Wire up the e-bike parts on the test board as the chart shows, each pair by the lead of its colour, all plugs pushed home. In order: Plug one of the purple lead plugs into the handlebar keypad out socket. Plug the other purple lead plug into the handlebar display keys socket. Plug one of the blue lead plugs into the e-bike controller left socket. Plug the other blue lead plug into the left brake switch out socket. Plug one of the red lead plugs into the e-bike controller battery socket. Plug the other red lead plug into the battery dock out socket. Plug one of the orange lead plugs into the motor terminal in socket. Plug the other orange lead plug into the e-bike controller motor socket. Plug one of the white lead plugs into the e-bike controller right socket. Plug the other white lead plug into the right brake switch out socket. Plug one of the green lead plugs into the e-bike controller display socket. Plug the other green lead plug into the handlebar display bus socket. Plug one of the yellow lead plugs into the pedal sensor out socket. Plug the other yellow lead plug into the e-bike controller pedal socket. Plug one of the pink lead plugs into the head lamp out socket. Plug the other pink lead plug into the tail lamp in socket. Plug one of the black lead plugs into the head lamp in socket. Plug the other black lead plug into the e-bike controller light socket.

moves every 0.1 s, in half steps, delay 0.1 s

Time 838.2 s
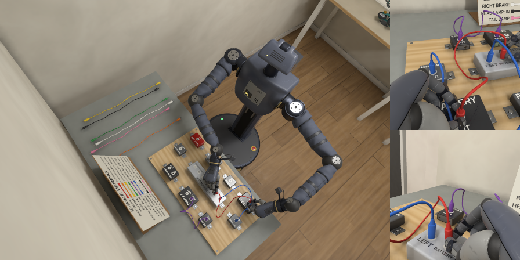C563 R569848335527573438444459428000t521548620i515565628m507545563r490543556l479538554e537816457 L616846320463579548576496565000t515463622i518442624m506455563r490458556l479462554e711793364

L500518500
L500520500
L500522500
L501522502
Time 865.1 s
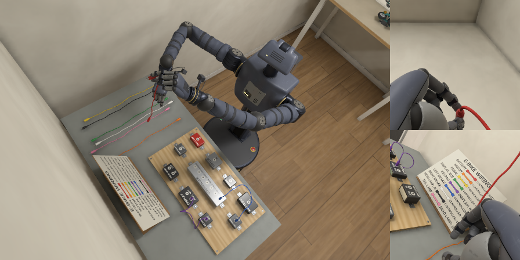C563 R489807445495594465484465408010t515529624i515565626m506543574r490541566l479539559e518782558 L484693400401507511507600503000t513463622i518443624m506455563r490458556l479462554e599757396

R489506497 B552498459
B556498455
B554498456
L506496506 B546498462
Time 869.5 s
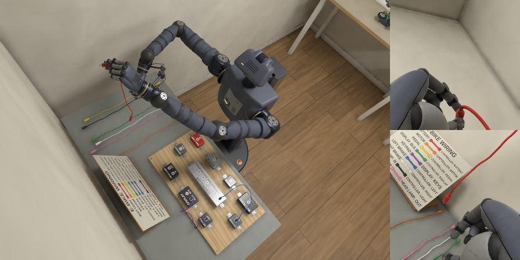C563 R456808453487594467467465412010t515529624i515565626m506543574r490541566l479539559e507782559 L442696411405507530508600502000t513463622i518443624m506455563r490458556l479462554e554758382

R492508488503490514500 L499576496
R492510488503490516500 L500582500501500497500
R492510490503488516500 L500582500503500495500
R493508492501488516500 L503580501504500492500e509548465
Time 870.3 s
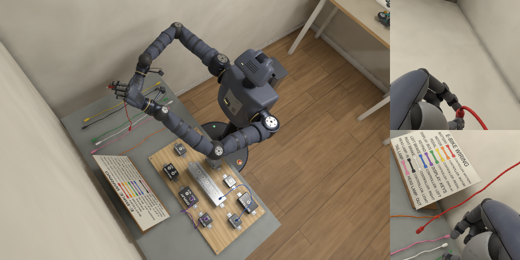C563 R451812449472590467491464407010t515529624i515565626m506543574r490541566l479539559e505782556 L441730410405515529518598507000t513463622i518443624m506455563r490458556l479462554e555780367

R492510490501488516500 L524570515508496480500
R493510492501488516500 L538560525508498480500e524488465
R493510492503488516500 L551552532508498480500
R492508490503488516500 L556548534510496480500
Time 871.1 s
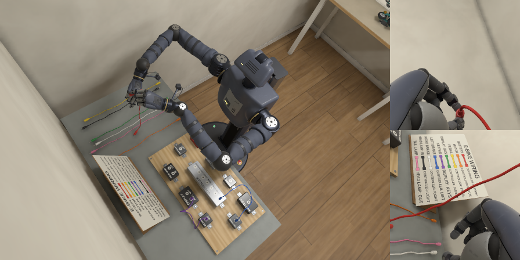C563 R447816445456583465515468406010t515529624i515565626m506543574r490541566l479539559e502784553 L460755421411537527543587521000t513463622i518443624m506455563r490458556l479462554e564780354

R492510490503488516500 L559542537508496480500e503498497
R492512490503488514500 L558542535508496480500e499498503
R491510491503488516500 L558542535508496480500e497500503
R491510492503488516500 L558542535508498480500e496500506
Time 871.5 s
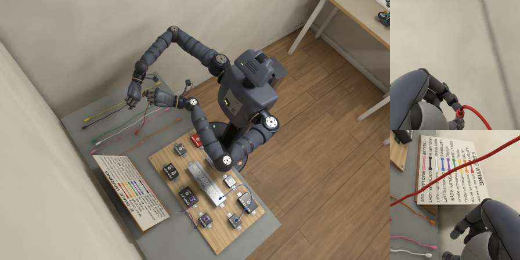C563 R445818443451578462526472408010t515529624i515565626m506543574r490541566l479539559e500785551 L473765429417548528555579528000t513463622i518443624m506455563r490458556l479462554e565780353

R492510490501490516500 L558544535508498480500e492504509
R491512491501490516500 L558544535508496480500e489504512
R491510491503488516500 L556544536508496480500e486506515
R491510492503488516500 L556544534508496480500e485508518
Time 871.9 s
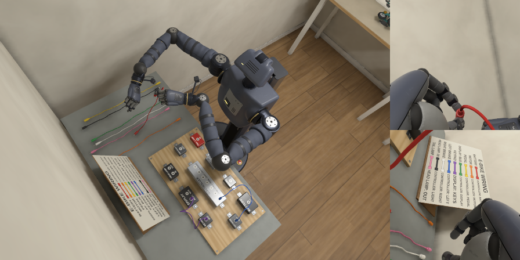C563 R442820440444573459537478410010t515529624i515565626m506543574r490541566l479539559e499787549 L486775436423557529564569535000t513463622i518443624m506455563r490458556l479462554e563781355

R491510491501488516500 L558546533508496480500e484508520
R491512491503488516500 L557548532508496480500e482512523
R491510491503490516500 L555548532508498480500e481520525
R491510492503490516500 L553552531510498480500e482520527
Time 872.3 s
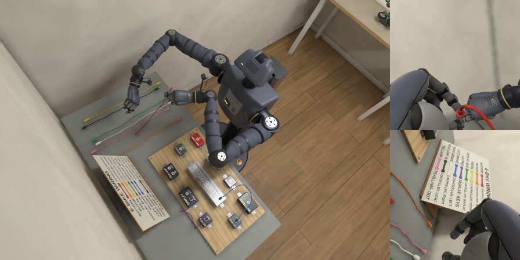C563 R440822438440567456547485413010t515529624i515565626m506543574r490541566l479539559e498789547 L498785443431565531572557540000t513463622i518443624m506455563r490458556l479462554e560784359

R491510492501488515500 L552554529510496480500
R493512492503488514500 L549558528508496480500
R491510491503490516500 L547558527508496480500
R491510491503490514500 L543564521508496480500
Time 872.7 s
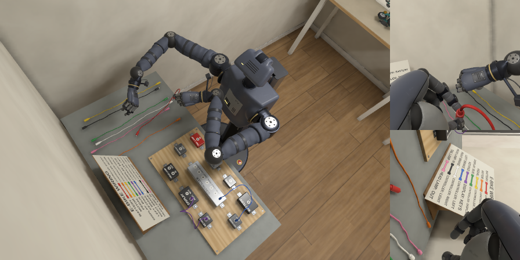C563 R438824437437561452556492417010t515529624i515565626m506543574r490541566l479539559e496791545 L510798450440572534578543546000t513463622i518443624m506455563r490458556l479462554e556789365

R491510491502492512500 L537568515508496480500e493538517
R491510491501494508500 L521574506508496480500e502542506
R491508491499496504500 L505576496508498480500e513546487
R491508491501498502500 L489566485507498483500
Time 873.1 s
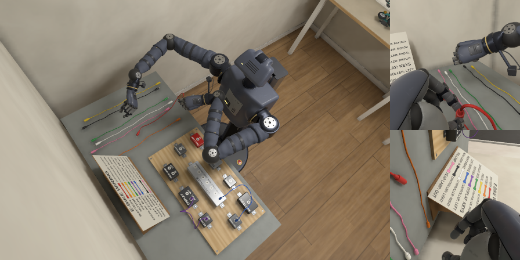C563 R436826434435556449561497420010t515529624i515565626m506543574r490541566l479539559e495793542 L516813452450578538582528550000t513463622i518443624m506455563r490458556l479462554e555798369

R493506492 L480550477506498487500
R496504493 L480534479505498490500
R497502497 L485520486504498492500
L489508493
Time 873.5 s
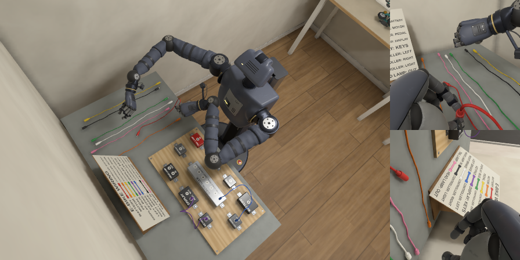C563 R434828433435556449561498421010t515529624i515565626m506543574r490541566l479539559e494794540 L513823448457580540583518553000t513463622i518443624m506455563r490458556l479462554e559806364

hold
R500500500
hold
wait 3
R511508496500492500500
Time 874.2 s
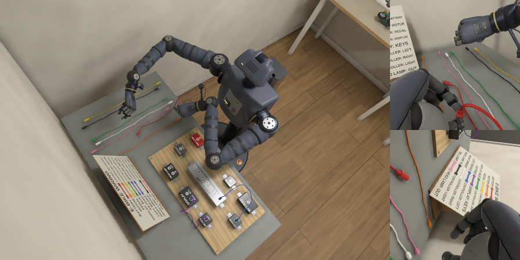C563 R434828433435556449561498421010t515529624i515565626m506543574r490541566l479539559e494794540 L512823448457581541583517553000t513463622i518443624m506455563r490458556l479462554e560806363

R524516490500482500500
R535528484500472500500
R540534480500466500500e494524481
R542538480500464500500e492522477
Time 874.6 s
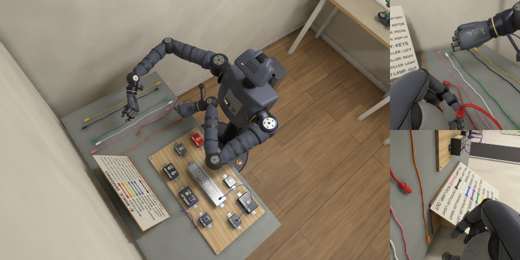C563 R440832430444556439572498431010t515529624i515565626m506543574r490541566l479539559e494797539 L512823448457581541583518553000t513463622i518443624m506455563r490458556l479462554e560806363

R542538480500462500500e491522472
R542542480500462500500e491530467
R539542478500464500500e494540464
R536542482500468500500e496544463
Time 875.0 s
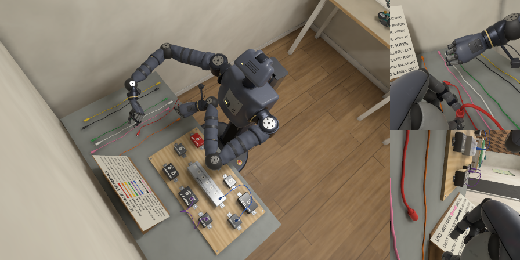C563 R450841425462556426588498453010t515529624i515565626m506543574r490541566l479539559e492802533 L512823448457581541583518553000t513463622i518443624m506455563r490458556l479462554e560806363

R529540486500474500500e501540470
R520538491500484500500
R513530494
R505516496
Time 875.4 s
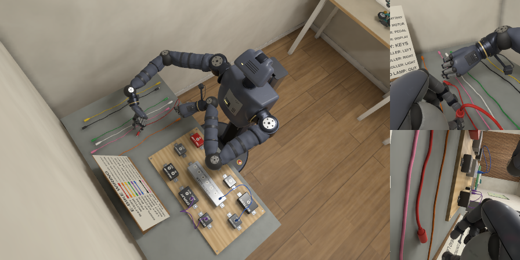C563 R455848422474556421595498468010t515529624i515565626m506543574r490541566l479539559e492810527 L512823448457581541583517553000t513463622i518443624m506455563r490458556l479462554e560806363

R502506499
hold
hold
R500512500
R500526500500498500500
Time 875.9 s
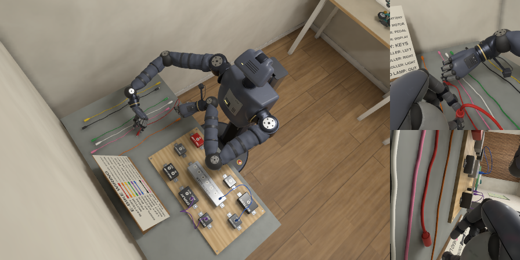C563 R456851422475556421595498468010t515529624i515565626m506543574r490540566l479539559e492812526 L512823448457581541583518553000t513463622i518443624m506455563r490458556l479462554e560806363

R500538500
R500538500e507528489
R501532502e506524494
R503522501e503514495
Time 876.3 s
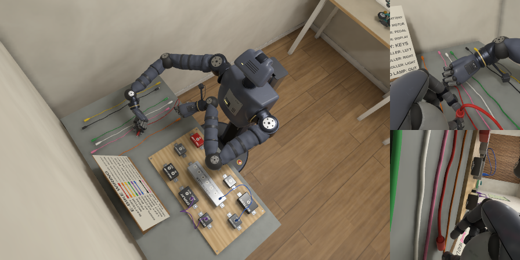C563 R456857422476556421595498469010t515529624i515565626m506543574r490541566l479539559e493816524 L512823448457581541583518553000t513463622i518443624m506455563r490458556l479462554e560806363

R502510499e501506497
hold
R500500500
hold
Rt501501500i500497500
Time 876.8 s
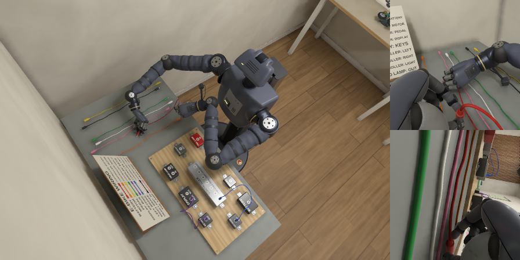C563 R456860422475556421595498469010t514529624i515565626m506543574r490541566l479539559e493818524 L512823448457581541583518553000t513463622i518443624m506455563r490458556l479462554e560806363

R500502500t501504500i501494500
hold
Rt501504500i501494500
Rt501504500i501493500
Rt501504500i501493500
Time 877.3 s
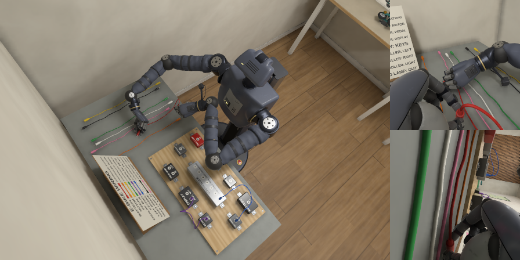C563 R456860422475556421595498469005t515533624i516561626m506544574r490541566l479539559e493818524 L512823448457581541583518553000t513463622i518443624m506455563r490458556l479462554e560806363

Rt500502500i501492499
Rt501508497i502488495m500500499r500500499
Rt502519493i504478490m500500497r500500497l500501498
R498504501t504529487i506471484l501500497
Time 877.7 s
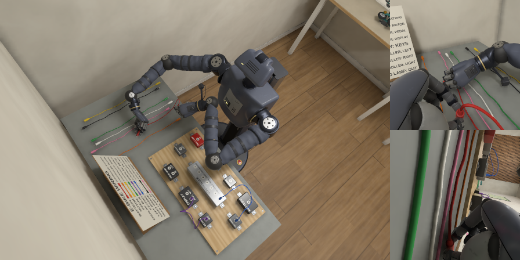C563 R456860422475555421595498469002t515533625i516557627m506544574r490540566l479539559e493818524 L512823448457581541583518553000t513463622i518443624m506455563r490458556l479462554e560806363

Ri506472486m500500497r500500497l501501497
R500504500m500500497r500500497l501501498
Rm500500497l500500498 L500500500
Rm500500497r500500497l500500498
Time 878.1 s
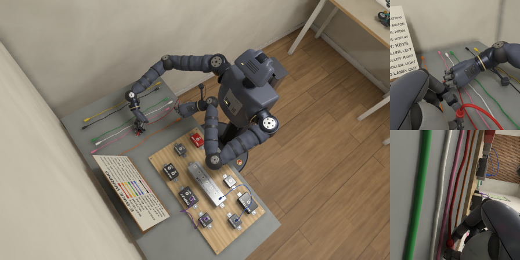C563 R456860422475555420595498469000t515535624i516556626m506544570r490541562l479540556e493818524 L512823448457581541583518553000t513463622i518443624m506455563r490458556l479462554e560806363

hold
Rm500500497r500500497l501498500
Rt504527489i505476489
hold
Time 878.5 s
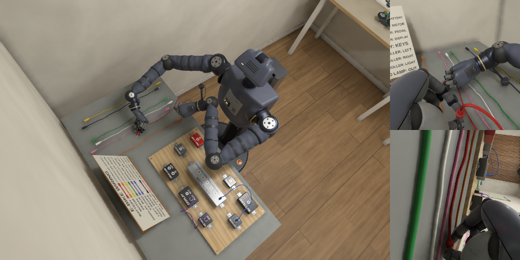C563 R456860422475555420595498469000t515535624i516556626m506544567r491540559l479539554e493818524 L512823448457581541583518553000t513463622i518443624m506455563r490458556l479462554e560806363

Rl501500500
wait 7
Re504518494
Re508526493
Re510528492
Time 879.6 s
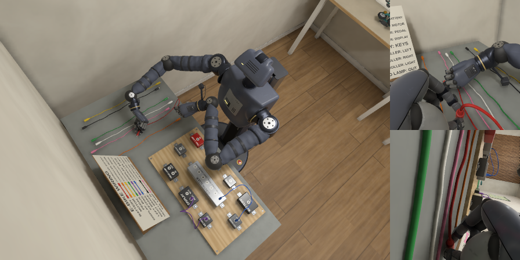C563 R456860422475555420595498469000t515535624i516557626m506544566r491540558l480538554e494819524 L512823448457581541583518553000t513463622i518443624m506455563r490458556l479462554e560806363

Re510528492
R501492497502500499500e510524492 L501488497
R503470495e503508497 L502462493
R506440485503504497500 L506436479496500501500
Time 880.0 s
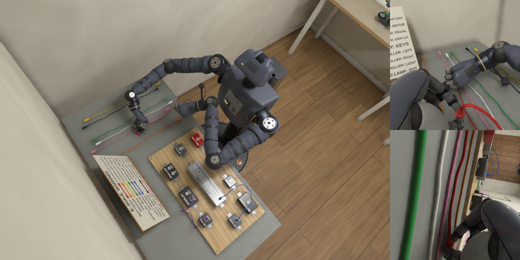C563 R456859422476556421595498469000t515535624i516557626m506544566r491540558l480538554e496824523 L512822448457581541583517553000t513463622i518443624m506455563r490458556l479462554e560806363

R514418472506508492500 L514420460493498504500e507442470
R521410457506512485500 L524418439491498505500e523426450
R527414447508516480500 L529428423489500506500e542438437
R532420437511520475500 L534442413489502506500e562458427
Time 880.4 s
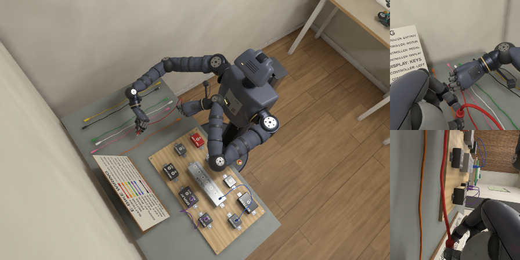C563 R459843415475561425592492462000t515535624i516557626m506544566r491540558l480538554e494820522 L515805438454581536582523553000t513463622i518443624m506455563r490458556l479462554e562795357

R536426431512522473500 L537452408489506504500
R539434428514522472500 L538460405490508501500
R540438425514524472500 L539466403493512498500
R544442424512524473500 L542472399497516497500
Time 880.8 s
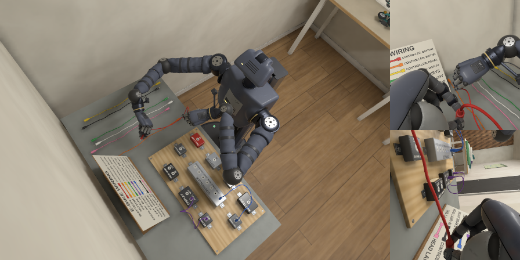C563 R467828401477573435582479447000t515535624i516557626m506544566r491540558l480538554e489813513 L523796418454583532584528547000t513463622i518443624m506455563r490458556l479462554e578788341

R546446423512524473500e485458442 L544478399498518494500
R547450421512524473500e488454439 L544482399498518494500
R549452420511524471500e493456435 L545484401500520494500
R552458422509522472500e498462431 L547488400501522491500
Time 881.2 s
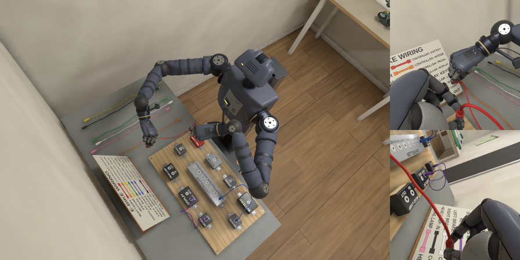C563 R477817384482583446566470431000t515535624i516557626m506544566r491540558l480538554e486804501 L532791396462585536590526535000t513463622i518443624m506455563r490458556l479462554e609791326

R554460423508522472500e503466432 L549490399503524489500
R554464423505522471500e506468437 L549492401504528488500
R557466424501522470500e509470438 L552494403506530487500
R558470426498522469500e511470444 L552496404507528489500
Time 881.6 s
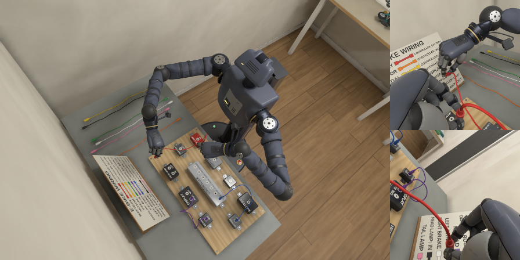C563 R487810370491588453549462421000t515535624i516557626m506544566r491540558l480538554e486796486 L542789378474586543596519521000t513463622i518443624m506455563r490458556l479462554e638792325

R560472427494522470500e513476449 L555496406503526491500
R561474429492520469500e515484451 L558498407498522494500
R563476430489518468500e518492452 L561502410492512501500
R566480432487516468500e520494451 L564504413489504504500
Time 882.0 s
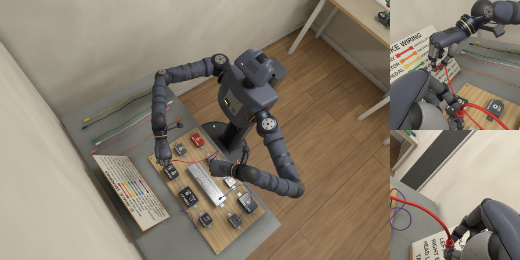C563 R502803351506586450524450417000t515535624i516557626m506544566r491540558l480538554e489791474 L556788355488587548599513502000t513463622i518443624m506455563r490458556l479462554e652791328

R568482433487514466500 L567504416487502504500
R571484434489514466500 L570504418487504504500
R571484436492514465500 L570506418486506503500
R574484437497512465500 L570508420487506500500
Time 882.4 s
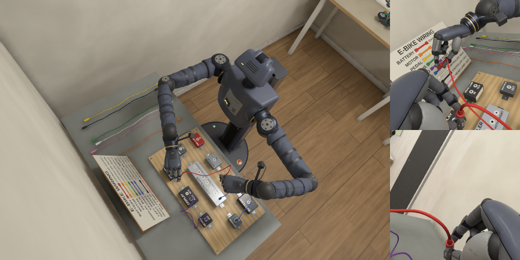C563 R517799336520579442501440420000t515535624i516557626m506544566r491540558l480538554e494791463 L570789336486590540599516499000t513463622i518443624m506455563r490458556l479462554e667785334

R577486439503510465500e541488440 L573510421489506499500
R582488441509510465500e547468438 L577512422491510499500
R583488445514510466500e551454439 L578512423492514496500
R584492449514510466500e554452446 L579514427496516493500
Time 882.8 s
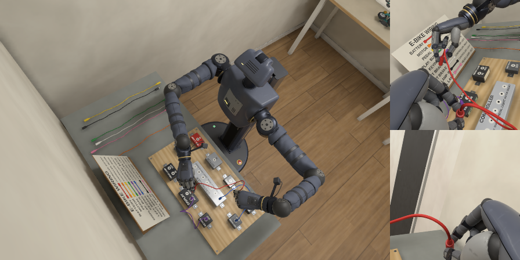C563 R532797325534574442483444419000t515535624i516557626m506544566r491540558l480538554e503787450 L584791321487593535598516493000t513463622i518443624m506455563r490458556l479462554e674781339

R585494451512512466500e558460447 L580516431497516491500
R587496456511510469500e560484446 L583516434497516491500
R591498463510508473500e560498453 L587516437497516492500
R584516487508506480500 L582528456499512492500
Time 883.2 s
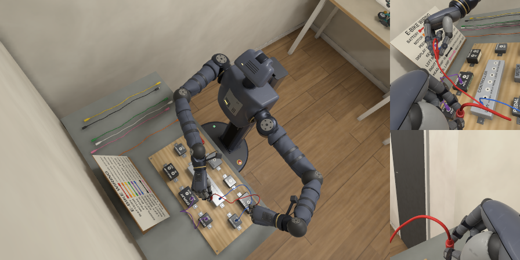C563 R551795314548569446465459416000t515535624i516557626m506544566r491540558l480538554e515780438 L602795305495594533598512481000t513463622i518443624m506455563r490458556l479462554e672782338

R571540516504504488500 L571548485500508494500
R546562542504502494500 L549562520501506496500
R523578556508502497500 L519570551501506496500
R511586558515500499500e472542522 L496574563506510492500
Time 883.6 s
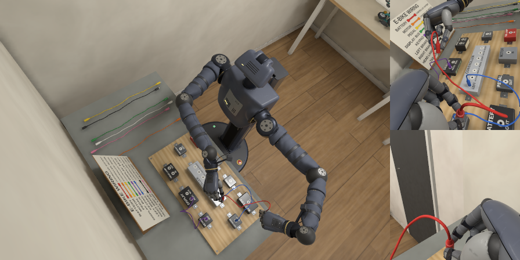C563 R567805317553567448458467415000t515535624i516557626m506544566r491540558l480538554e518786435 L618806302501594534596508474000t513463622i518443624m506455562r490458556l479462554e677779341

R504588549525500500500e482522516 L486576559515518487500e503502503
R500584538536500501500e495506504 L484576547520524483500
R501582529540498501500e506496494 L484574539519528481500
R500574525537498503500 L488572534518526484500
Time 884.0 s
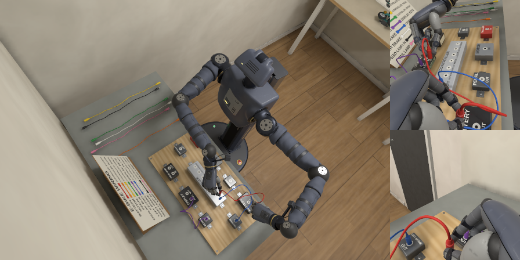C563 R568822327553575459457482411000t515535624i516557626m506544566r491540558l480538554e514792439 L616820313513590541593503464000t513463622i518443624m506455562r490458556l479462554e679778343

R499568523528500503500 L491570530515520487500
R499556517520500502500e509530495 L494560521511514490500
R501542508511500501500e508538497 L496546514506508494500
R501526504506500500500 L497528505
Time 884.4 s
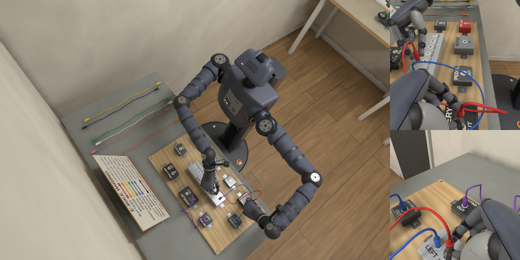C563 R568838332552582477458501409000t515536624i516557626m506544566r491540558l480538554e516795437 L614836320530583547586498449000t513463622i518443624m506455562r490458556l479462554e673783338

hold
L501500502
hold
R498500501
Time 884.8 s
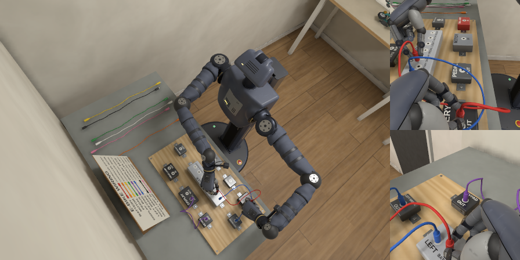C563 R568840333552583479458503409000t515536624i516557626m506544566r491540558l480538554e516798437 L614838320531583547586498449000t513463622i518443624m506455562r490458556l479462554e672785337

L500500500
hold
L500500500
L498500501
R498500501
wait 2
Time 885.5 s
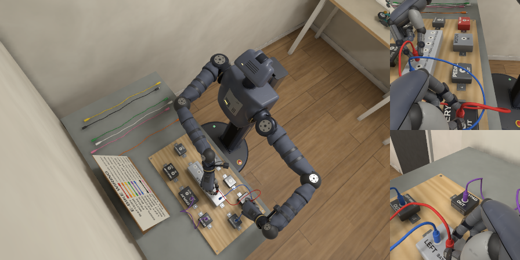C563 R568840333552583479458503409000t515536624i516557626m506544566r491540558l480538554e516798437 L614838320531583547586498449000t513463622i518443624m506455562r490458556l479462554e672785337

R500506500498500501500 L501510502496500495500
R500514500496500501500 L501520504493500492500
R500518500496500501500 L499524504493500492500
R500518500 L499522503496500493500
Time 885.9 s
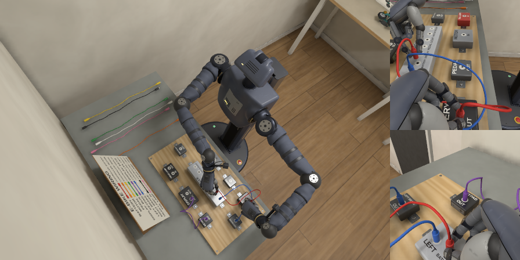C563 R568842332551583478458502409000t515536624i516557626m506544566r491540558l480538554e516799437 L614840320533583545586494449000t513463622i518443624m506455562r490458556l479462554e672785337

R500514500 L501520502
R500510500 L500516500
R500510500 L500512500
R498512501e501518504 L500512500
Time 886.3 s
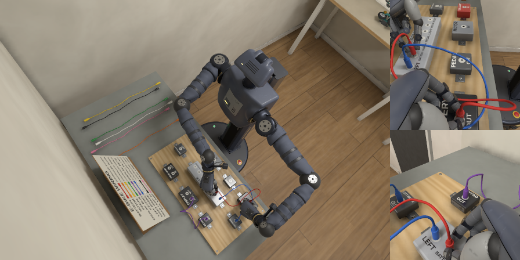C563 R568844332551583477458501409000t515535624i516557626m506544566r491540558l480538554e516801438 L614844321536582544585490449000t513463622i518443624m506455562r490458556l479462554e671785337

L500510500
hold
R502508499501500502500
hold
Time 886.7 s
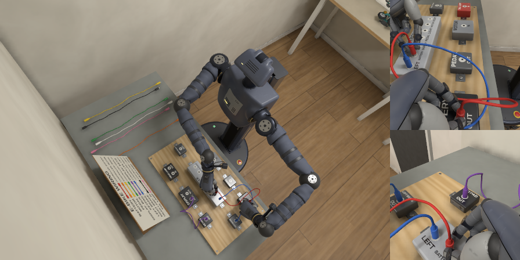C563 R568845333551583477458500409000t515536624i516557626m506544566r491540558l480538554e516803438 L614845321536583544585490449000t515464622i518443624m506455562r490458556l479462554e671786336

hold
R500510500497500499500 L501508497504500501500
R499512503494500500500 L503512495511500503500
R499514503496500499500 L503514495511500503500
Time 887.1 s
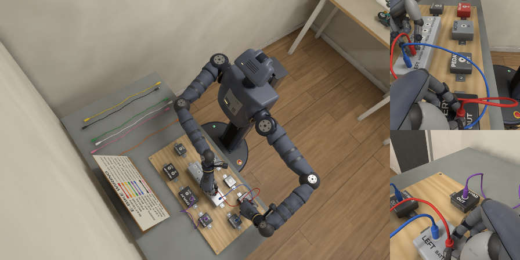C563 R568845333551582476458499409000t516536624i516557626m506544566r491540558l480538554e516803438 L614845321535582545585491449000t515464622i518443624m506455562r490458556l479462554e670786336

R500516500497500499500 L503516497507500502500
R502518499 L504516499
R502518499 L502516499
hold
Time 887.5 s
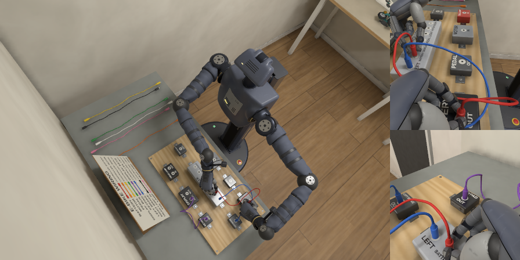C563 R568846333552581472458496409000t516536624i516557626m506544566r491540558l480538554e515805440 L614846320534580549586495449000t516464622i518443624m506455562r490458556l479462554e669787335

hold
hold
L504510499
R500516500
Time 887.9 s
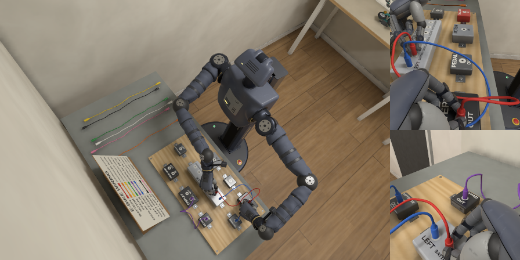C563 R568846333552581472458496409000t517536624i516557626m506544566r491540558l480538554e515805440 L614847320534580549586495448000t516464622i518443624m506455562r490458556l479462554e669788335

R500518500 L502510499
R500520500 L502512499
R500522500500500500500 L502514499
R502524499 L502518499
